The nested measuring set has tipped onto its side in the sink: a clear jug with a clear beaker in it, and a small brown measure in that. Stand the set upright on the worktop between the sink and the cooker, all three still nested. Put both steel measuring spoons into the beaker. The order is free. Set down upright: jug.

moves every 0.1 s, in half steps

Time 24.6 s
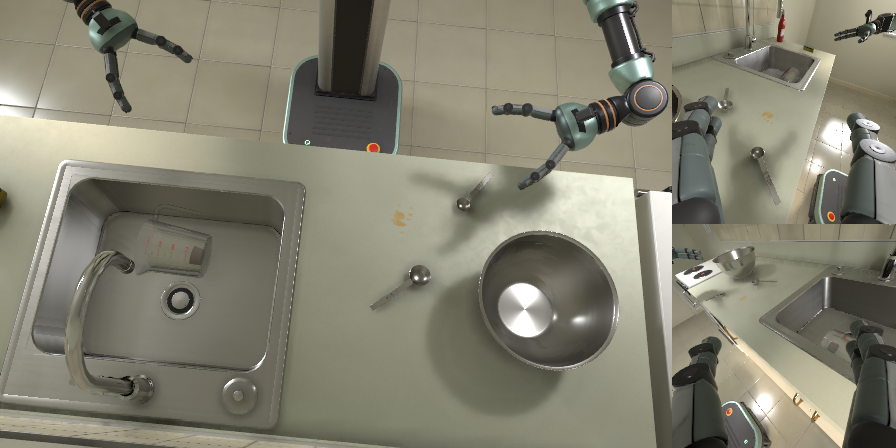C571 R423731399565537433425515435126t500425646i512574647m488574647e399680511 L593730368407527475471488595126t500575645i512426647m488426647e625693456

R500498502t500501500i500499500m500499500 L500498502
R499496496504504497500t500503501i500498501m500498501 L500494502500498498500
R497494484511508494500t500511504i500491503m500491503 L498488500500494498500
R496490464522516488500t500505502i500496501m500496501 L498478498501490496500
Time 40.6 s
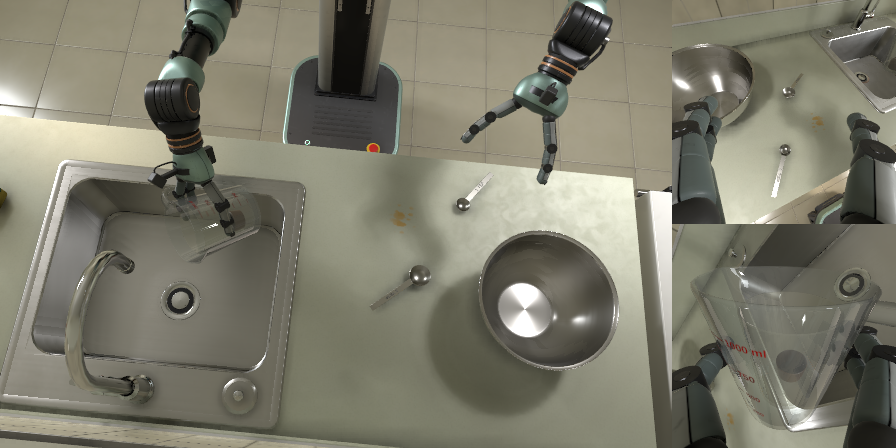C571 R451748335517576437428553545105t500439646i512562647m488559647e450725450 L585720358459557429413500550126t500575645i512426647m488426647e636718468

R549492512478468503500
R549492512478470503500
R551492512476468504500
R551490512476468504500
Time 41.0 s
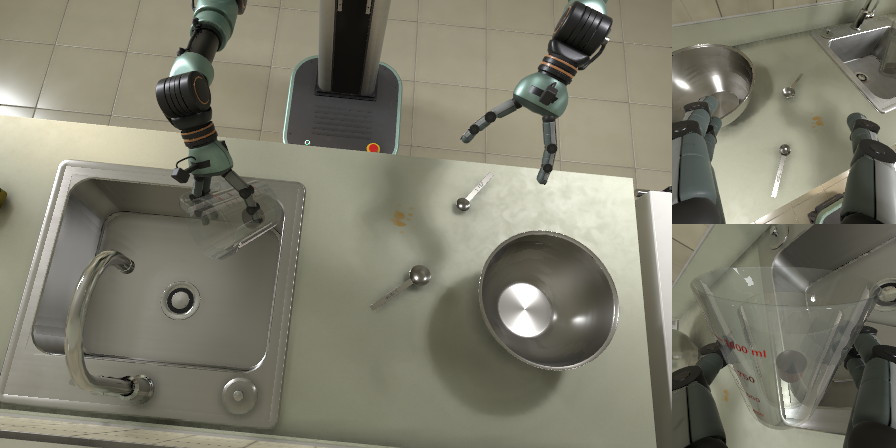C571 R463747337531565431418555515105t500439646i512562647m488559647e453729455 L585720358459557429413500550126t500575645i512426647m488426647e636718468

R551492512476468504500
R551492514477470506500
R549492514477470506500
R549492514476470504500
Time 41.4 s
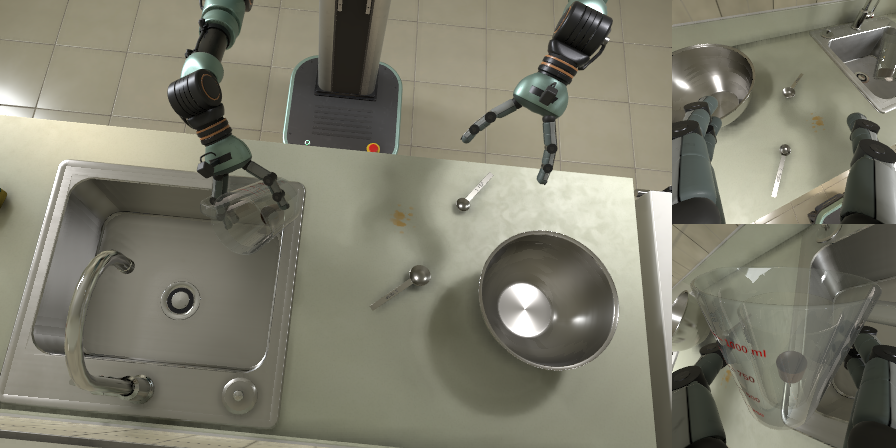C571 R474746340545555429416552487105t500439646i512562647m488559647e455732458 L585720358459557429413500550126t500575645i512426647m488426647e636718468

R549492514474470504500
R551494516474470504500
R553496516475470506500
R553496516475470506500
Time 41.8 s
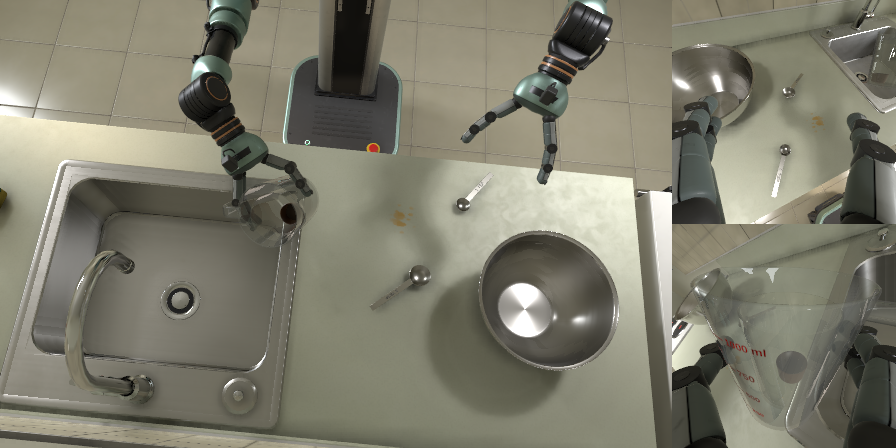C571 R485745342558544431419544461105t500439646i512562647m488559647e458733461 L585720358459557429413500550126t500575645i512426647m488426647e636718468

R553496516473470506500
R551498516472472504500
R553500518474472504500
R552500518474472504500
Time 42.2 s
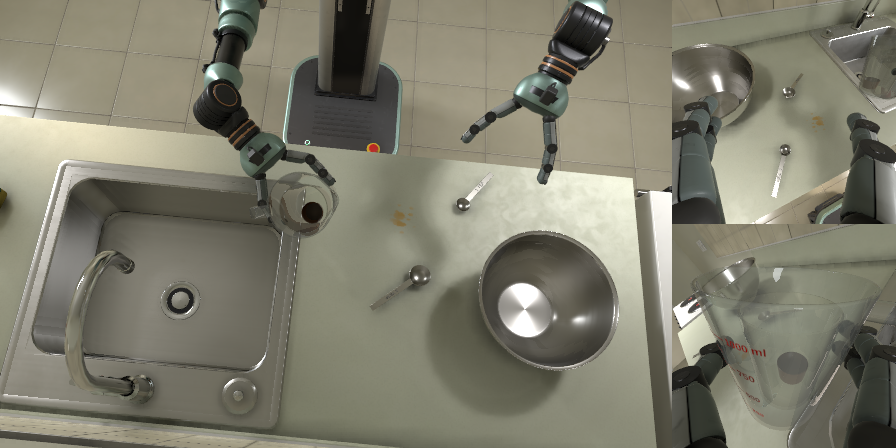C571 R497745345570534437428531438105t500439646i512562647m488559647e462734461 L585720358459557429413500550126t500575645i512426647m488426647e636718467

R552502518472472504500
R553504518472472504500
R553506518472472504500
R553508518472472504500
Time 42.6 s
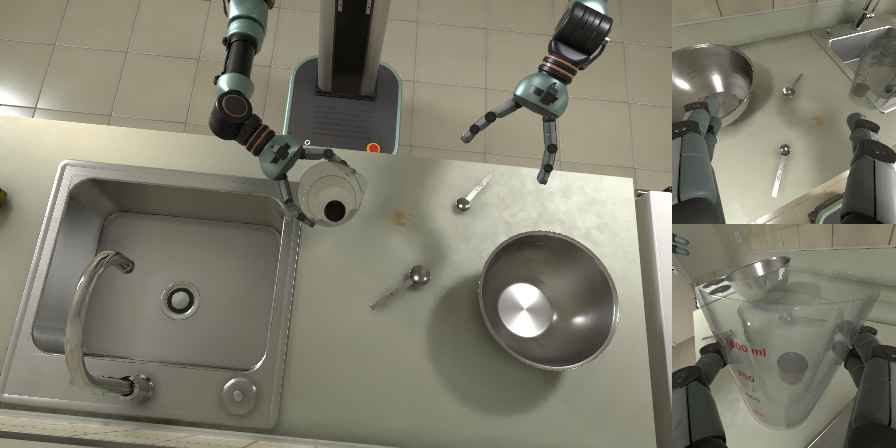C571 R508746348580525446442515420105t500439646i512562647m488559647e466733460 L585720358459557429413500550126t500575645i512426647m488426647e636718467

R554512520470472505500
R554514520472474504500
R548522519476478504500
R537534516480482503500
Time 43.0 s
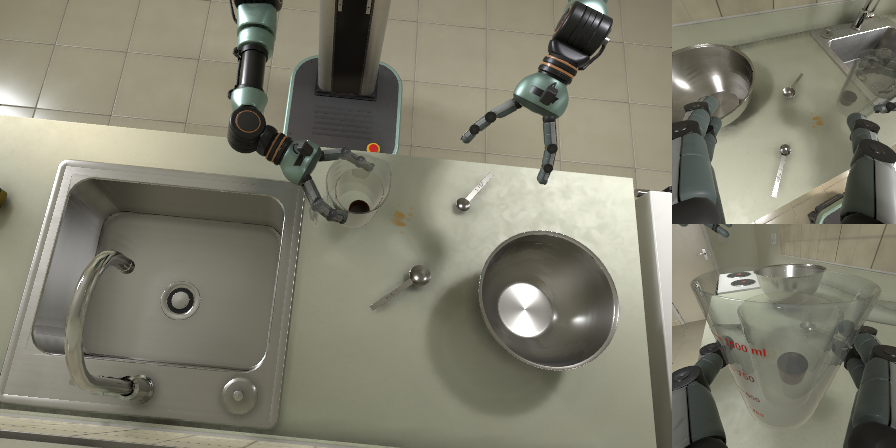C571 R519749351588519456456498410105t500438646i512562647m488559647e470731456 L585720358459557429413500550126t500575645i512426647m488426647e636718467

R520536511488488502500
R507526505
R499514504
hold
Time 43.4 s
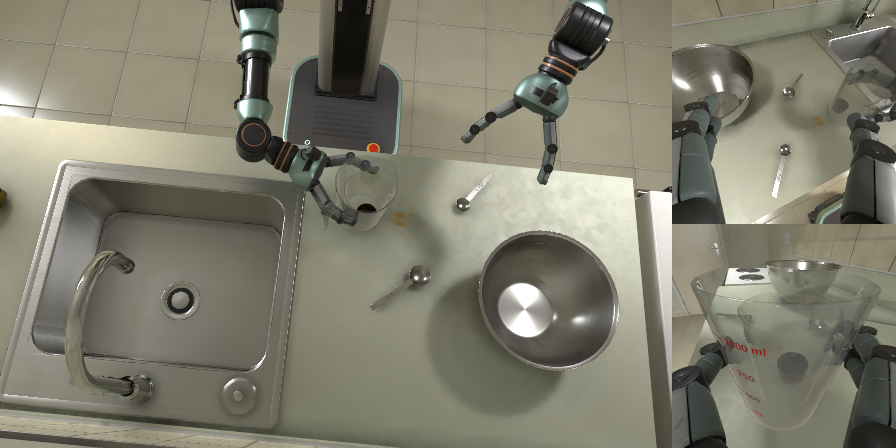C571 R523756353591517461462491408105t500438646i512562647m488559647e470729454 L585720358459557429413500550126t500575645i512426647m488426647e636718468

hold
R498498502
R498498502
hold
hold
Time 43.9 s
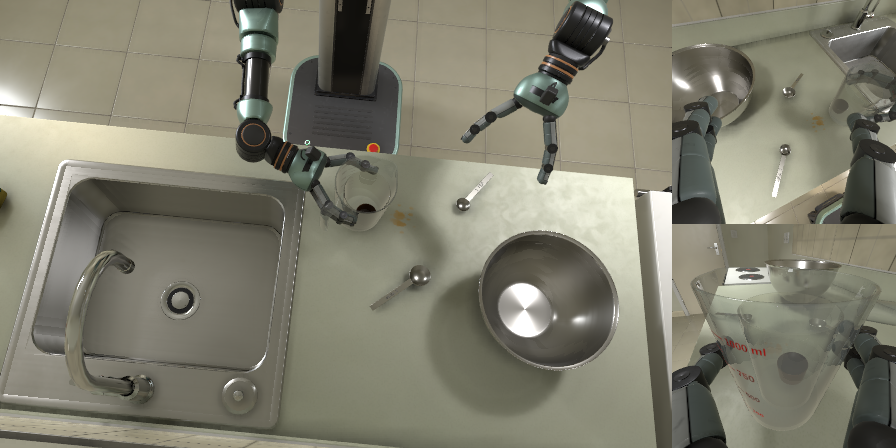C571 R523756353591517461462492408105t500438646i512562647m488559647e470729454 L585720358459557429413500550126t500575645i512426647m488426647e636718468

hold
R496496503
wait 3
R498498502
R498502502
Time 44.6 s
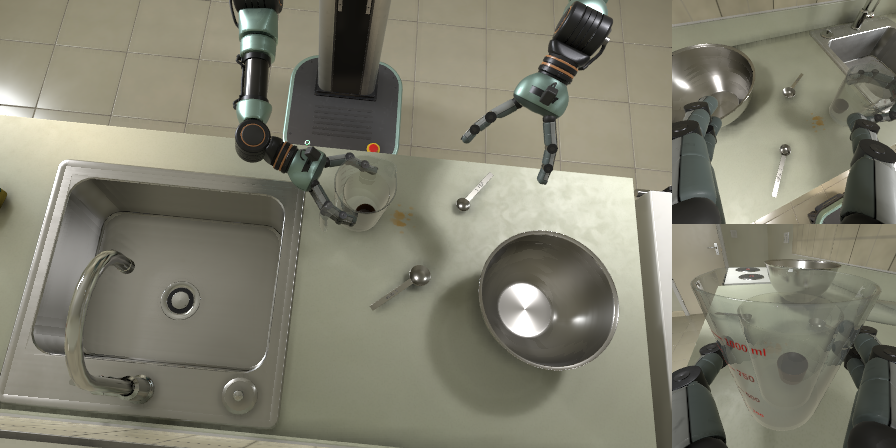C571 R522756353591517461462492408105t500438646i512562647m488559647e470729454 L585720358459557429413500550126t500575645i512426647m488426647e636718468

R498504502
R496506503
R497506505
R499506504
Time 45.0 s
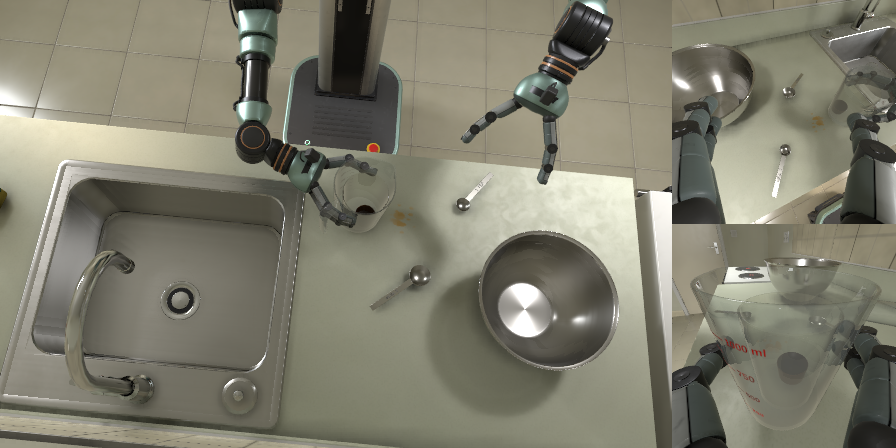C571 R522758353591517461462491408105t500439646i512562647m488559647e469729453 L585720358459557429413500550126t500575645i512426647m488426647e636718468

R499506504
R498496502
hold
hold
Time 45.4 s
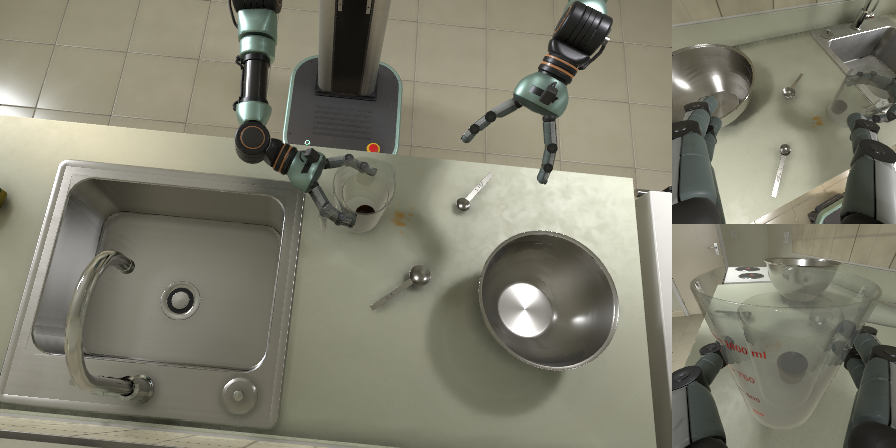C571 R522758353591517461462492408105t500439646i512562647m488559647e469729453 L585720358459557429413500550126t500575645i512426647m488426647e636718467

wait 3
Rt500534500i500475502m500475501
Rt500528501i500480502m500480501
Rt500512503i500491503m500492503
Rt500497502i500499502m500504502
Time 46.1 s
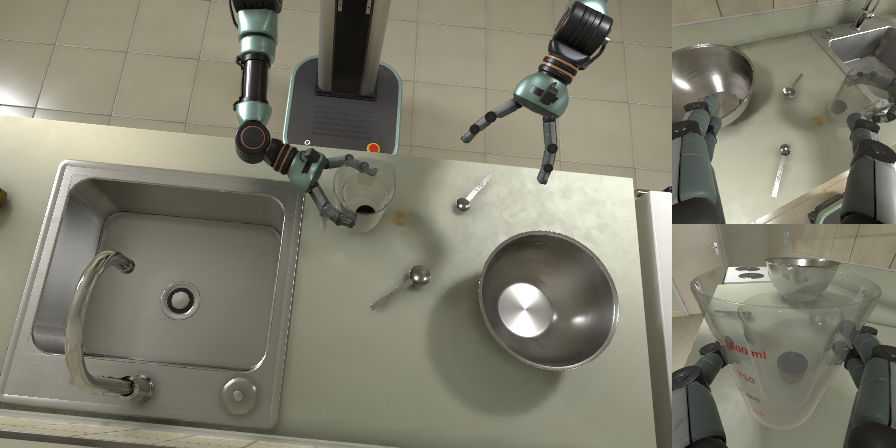C571 R522758353591517461462492408106t500438646i512563647m488559647e469729453 L585720358459557429413500550126t500575645i512426647m488426647e636718468

Rt500488499i500511499m500510500
Rt500490499i500510499
Rt500494499m500510498
Rt500497499i500503499
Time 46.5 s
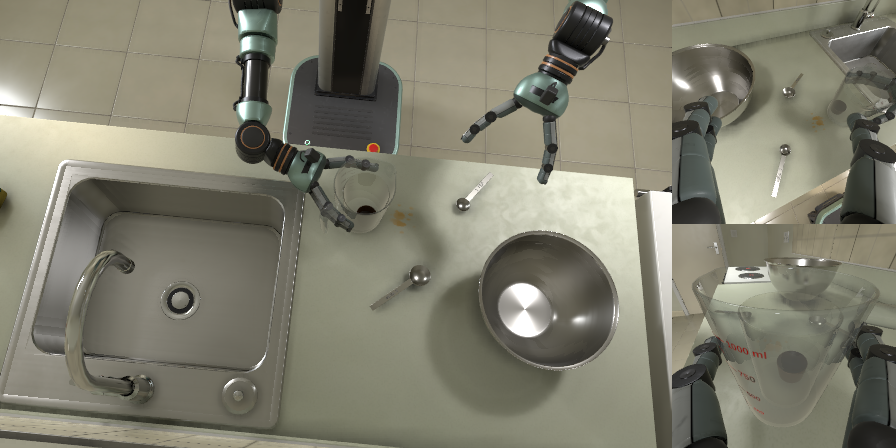C571 R522758353591517461462491408126t500427646i512573647m488570648e469729453 L585720358459557429413500550126t500575645i512426647m488426647e636718468

Rt500498499
R497498505 L496500501t500496500i500504500m500504500
R488498514 L489508494502500500500t500488500i500512500m500512500
R476498526t500499500 L479522485506500497500t500488500i500512500m500512500
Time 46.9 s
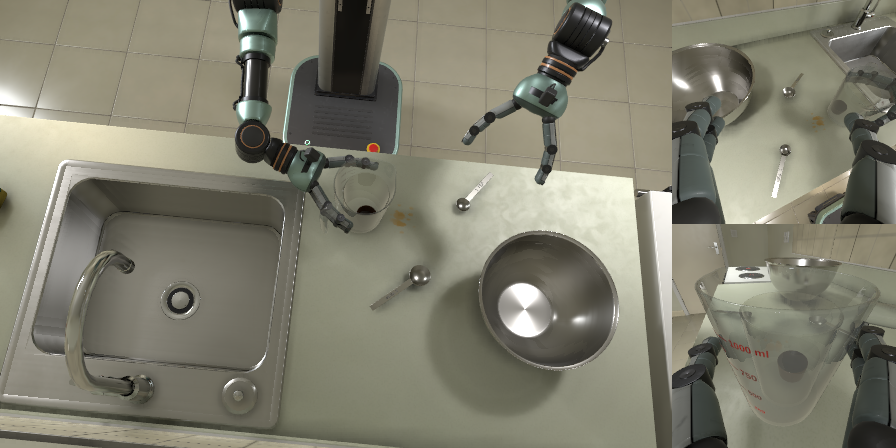C571 R522758354591517461462491408126t500426645i512574646m488573647e469729454 L585721357459558429413499550121t500570646i512432647m488432647e634720467

R460498539 L463540470511500494500t500490500i500511500m500511500
R449496547 L449552458515500492500t500493500i500511500m500511500
R442494554 L437560449519502491500t500495500i500511500m500511500
R438490557 L437562447522502488500t500495500i500511500m500511500
